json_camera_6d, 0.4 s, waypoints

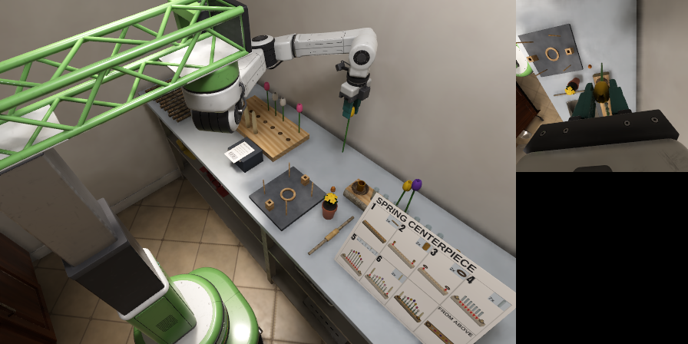R 323 -210 1081, 6 65 76, 79 -50 36, 28. Base. Camera 1057, -8 -65 -76
{"arm": {"position": [0.323, -0.210, 1.081], "rotation": [-0.616, -0.575, 0.538, 0.785, -0.502, 0.362], "gripper": 0.028}, "base": [0.000, 0.000, 0.000]}

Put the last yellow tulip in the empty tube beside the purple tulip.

{"arm": {"position": [0.364, -0.101, 0.982], "rotation": [-0.616, -0.577, 0.537, 0.786, -0.500, 0.364], "gripper": 0.025}, "base": [0.000, 0.000, 0.000]}
